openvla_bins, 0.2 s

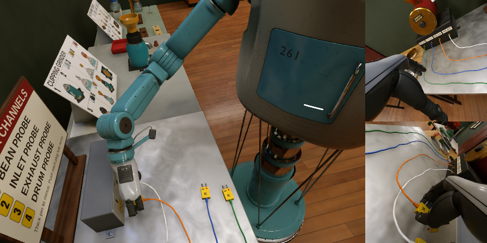R -123 218 562, 2 71 71, 20 69 -70, 19, tips 15 30 124, 21 64 125, 4 64 125. L 237 209 265, 9 69 72, 69 -56 46, 96, tips 15 12 123, 21 -106 124, 4 -106 125. Base. Camera 600, -9 -69 -72

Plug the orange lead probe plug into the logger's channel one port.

126 129 129 128 128 128 11 128 128 128 128 128 128 128 128 128 128 128 128 128 128 128 255 128 128 128 128 128 128 128 128 128 128 128 128
